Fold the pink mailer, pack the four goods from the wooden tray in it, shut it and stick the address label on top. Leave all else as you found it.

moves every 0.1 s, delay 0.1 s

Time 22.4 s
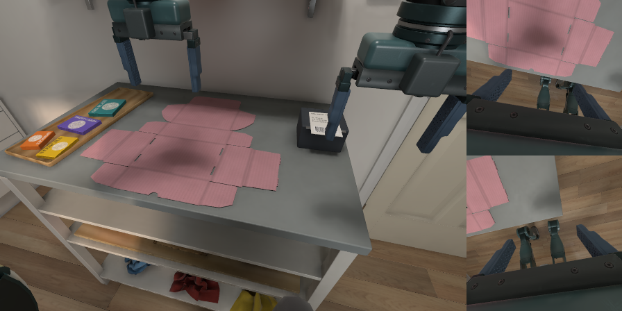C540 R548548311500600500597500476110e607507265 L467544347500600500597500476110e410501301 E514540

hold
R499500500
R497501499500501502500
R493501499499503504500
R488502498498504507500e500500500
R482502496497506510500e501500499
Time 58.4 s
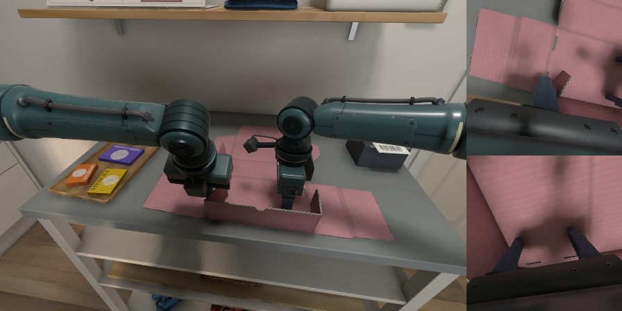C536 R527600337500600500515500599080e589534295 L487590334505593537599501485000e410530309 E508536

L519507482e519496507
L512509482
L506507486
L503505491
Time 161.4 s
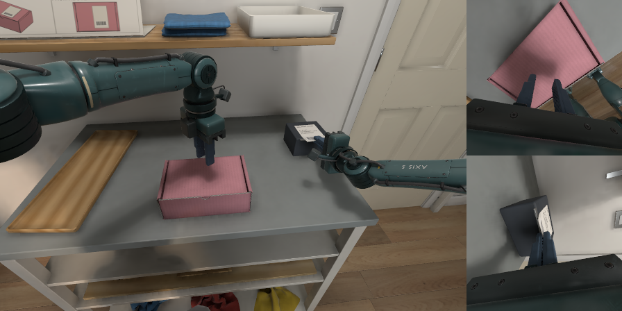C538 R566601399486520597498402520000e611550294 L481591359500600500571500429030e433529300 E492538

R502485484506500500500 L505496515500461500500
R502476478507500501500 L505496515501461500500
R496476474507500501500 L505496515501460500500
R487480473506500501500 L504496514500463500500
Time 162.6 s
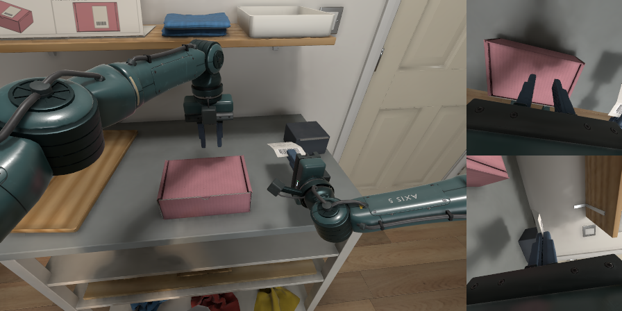C538 R533588361488507599499400507000e609551296 L483588368500600500599500510030e451533301 E492538

R449499477e454516529
R447501482500501500500e447516528
R444502488e443516524
R442502492e441516518
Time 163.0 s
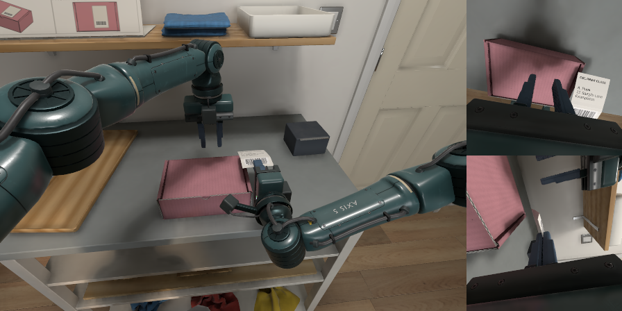C538 R510589351489507599499400507000e588558309 L483587368500600500599500510030e451533301 E492538

R442502495e442514512
R446503496e447512507
R466501498
R489500499
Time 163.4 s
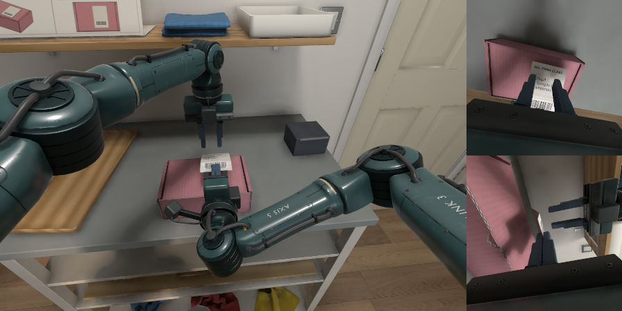C538 R486590349490507599499400507000e563564315 L483587368500600500599500510030e451533301 E492538

R500500500
hold
hold
hold
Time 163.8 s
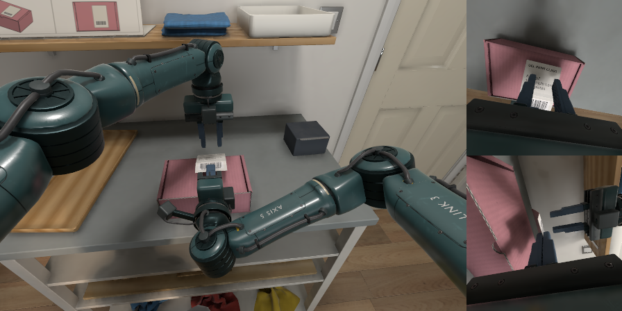C538 R485590349490507599499400507000e560565315 L483587368500600500599500510030e451533301 E492538

hold
R501499501
hold
hold
hold
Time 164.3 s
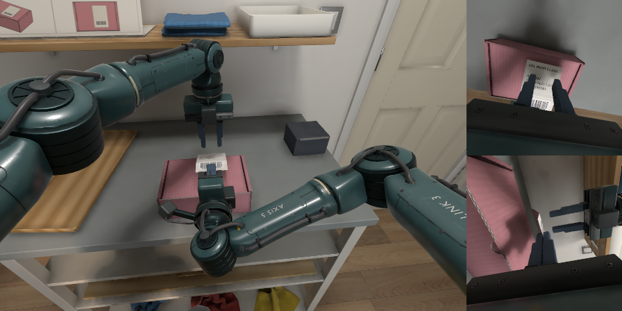C538 R485589349489507599499400507000e561565315 L483587368500600500599500510030e451533301 E492538

R500510499499500500500 L500511500
R500519498498500500500 L500522500
R500519498494500499500 L500526500e500508502
R500515497491500499500 L500523500e501507502
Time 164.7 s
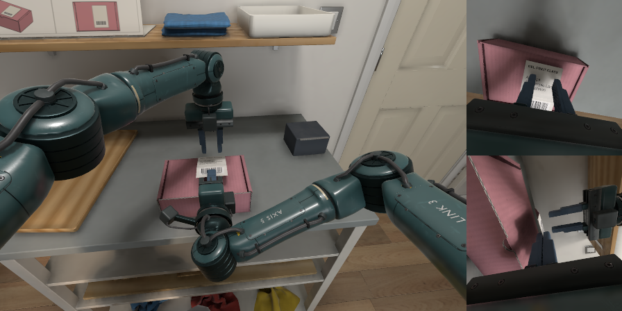C538 R485595349489510599499400510000e560567314 L483594368500600500599500510030e450536301 E492538

R500511497491500499500 L501519500
R500508499492500499500 L500518500
R501504500 L500514500
R500501499499500500513 L500511500
